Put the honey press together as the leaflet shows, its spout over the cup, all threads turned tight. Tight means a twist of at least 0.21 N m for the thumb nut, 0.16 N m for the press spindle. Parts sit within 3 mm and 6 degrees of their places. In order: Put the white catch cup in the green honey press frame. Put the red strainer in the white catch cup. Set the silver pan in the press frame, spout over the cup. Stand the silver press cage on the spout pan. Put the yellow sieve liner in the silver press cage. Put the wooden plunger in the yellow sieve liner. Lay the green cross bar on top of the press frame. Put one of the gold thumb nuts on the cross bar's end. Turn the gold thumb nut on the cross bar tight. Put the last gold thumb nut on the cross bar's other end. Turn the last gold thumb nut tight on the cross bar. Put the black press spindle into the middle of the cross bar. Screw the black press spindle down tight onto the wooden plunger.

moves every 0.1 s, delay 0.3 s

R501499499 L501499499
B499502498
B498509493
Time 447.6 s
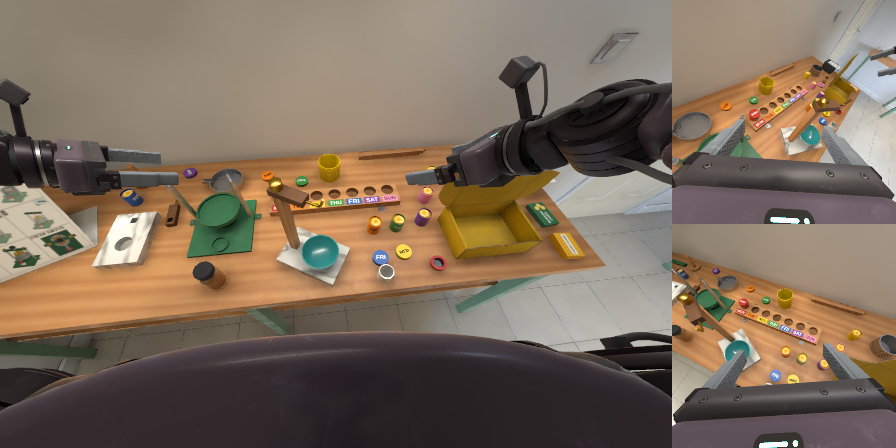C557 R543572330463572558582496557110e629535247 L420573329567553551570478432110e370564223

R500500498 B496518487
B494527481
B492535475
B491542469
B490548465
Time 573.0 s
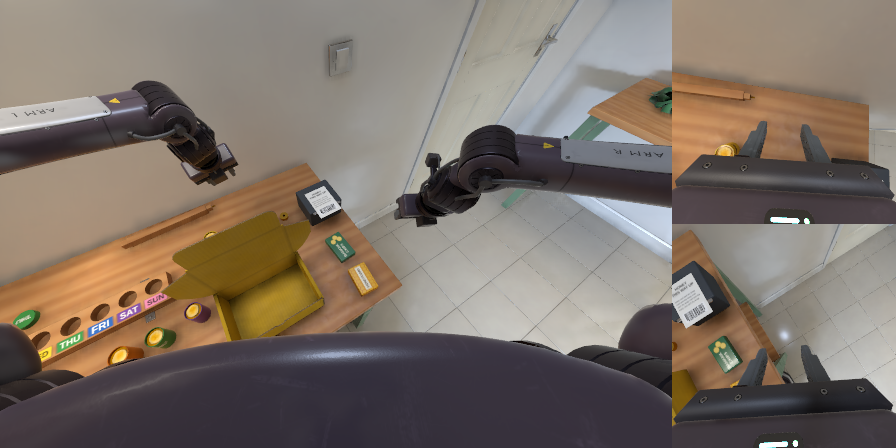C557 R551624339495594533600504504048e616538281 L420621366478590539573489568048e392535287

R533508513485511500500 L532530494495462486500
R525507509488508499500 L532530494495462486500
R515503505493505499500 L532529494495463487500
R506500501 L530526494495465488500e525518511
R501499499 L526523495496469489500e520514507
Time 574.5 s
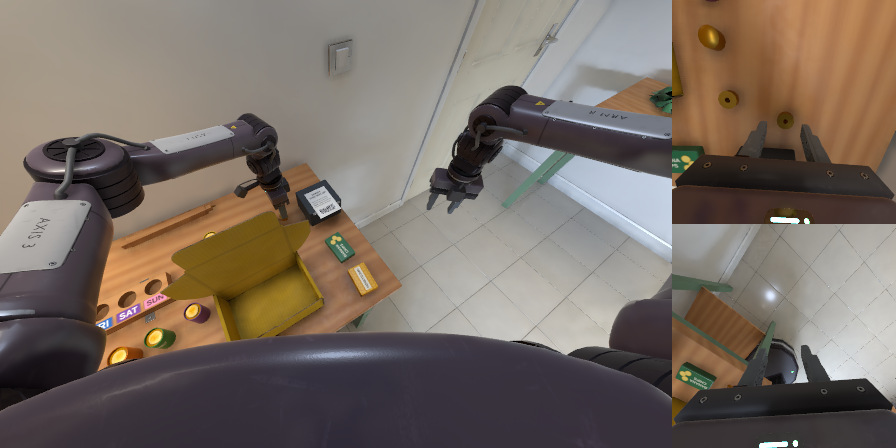C557 R573630348500600499598500478048e610538288 L452651361500600500447500585048e415555303

L499507500501490500500
L499512500500487500500
L500516500500490500500
L500517500500495500500
L499515499
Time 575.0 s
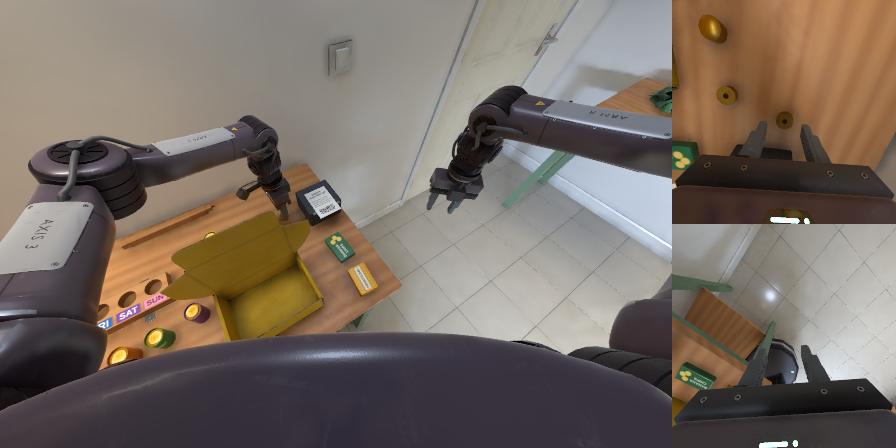C557 R573630348500600499598500478048e610538288 L452654362500600500438500578048e416558303

L499510498
L499504498
hold
hold
L499499498500500500460
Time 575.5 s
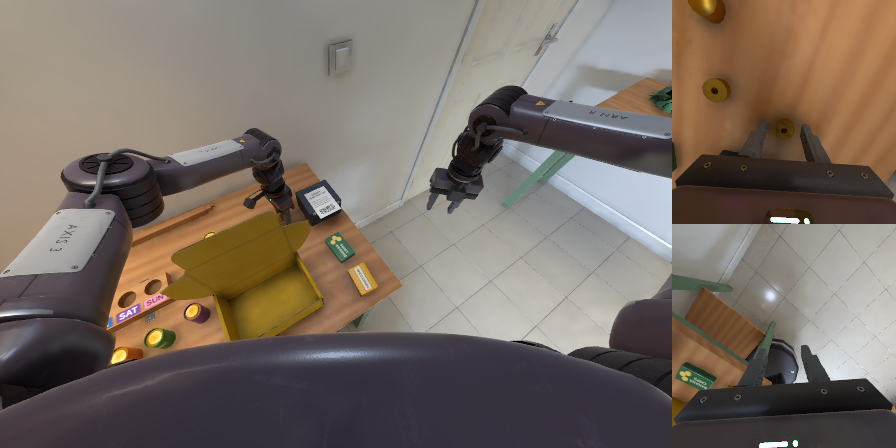C557 R573631348500600499598500478048e610538288 L452662362500600500432500574048e419562303

L499500498500500500460
L499500499501500500460
L499499499501500500460
L499499498500500500470
hold
hold
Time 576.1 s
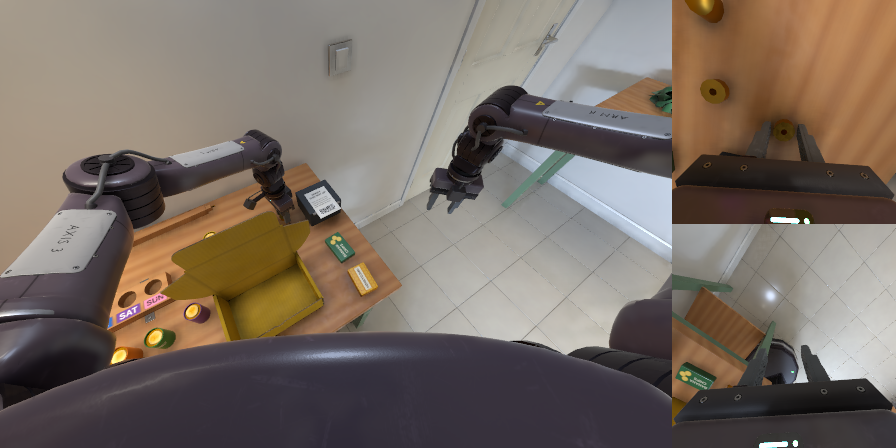C557 R573631348500600499598500478048e610538288 L452662362499600501432499574028e418562303

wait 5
L498499499
hold
hold
hold
L499492498
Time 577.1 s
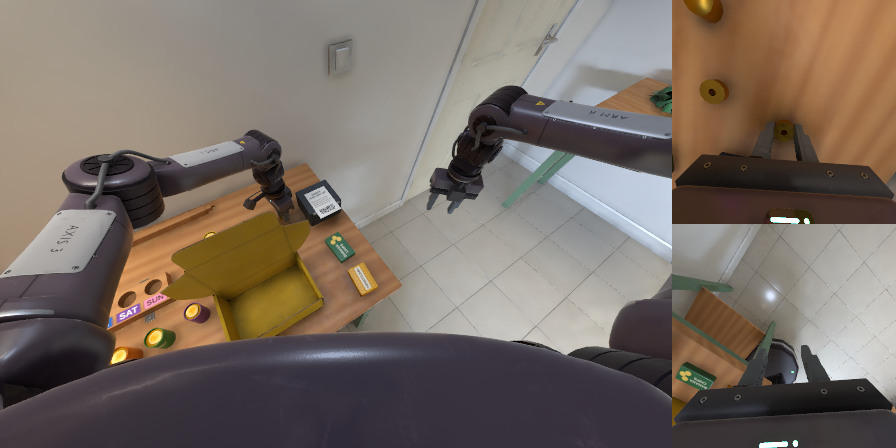C557 R573631348500600499598500478048e610538288 L452662362499600500432499574027e419562303

L499484498500499500500
L497472498500495500500
L495463498500489499500e492478500
L491456499500483499500e492469501
L488454499499478500500e495465500
L487453499499475500500e497464498
